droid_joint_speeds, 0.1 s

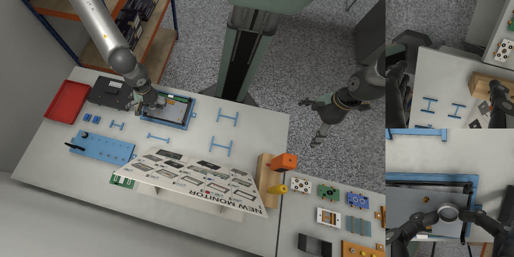R joints 92 60 -124 113 -61 -10 -136, 409 -333 55, -3 0 -100, 11 -99 0, 27, tips 0 -25 130, 23 103 128, 0 20 130, -23 102 129. L joints 117 53 -128 133 -68 1 -4, 383 260 186, -1 1 -100, 98 19 -1, 126, tips 0 76 145, 23 -74 147, 0 -74 147, -23 -74 147. Torso joints 825. Base. Camera 721 -50 789, -33 -11 -94, -27 96 -2

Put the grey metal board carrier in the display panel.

[-0.06, -0.02, 0.02, -0.31, 0.04, 0.49, -0.37, 0.90, 0.000, 0.000, 0.000, 0.000, 0.000, 0.000, 0.000, 0.000, 0.000, 0.000, 0.000, 0.000, 0.00, 0.00, 0.00, 0.00, 0.00, 0.00, 0.00, 0.00, 0.000, 0.000, 0.000, 0.000, 0.000, 0.000, 0.000, 0.000, 0.000, 0.000, 0.000, 0.000, 0.000, 0.000, 0.000, 0.00]
